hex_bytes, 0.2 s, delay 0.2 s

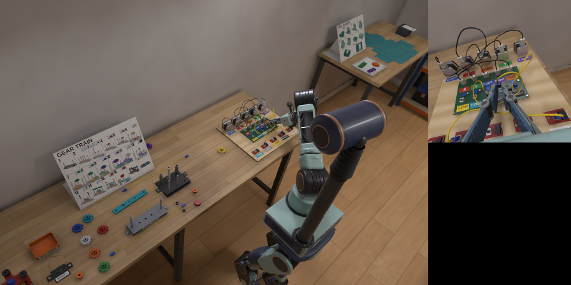R 475 1300 1504, -49 70 52, 74 1 68, 11. Base. Camera 1384, 7 71 70, 100 -9 0

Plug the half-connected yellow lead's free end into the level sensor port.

7F980480E800800800FFE800800800
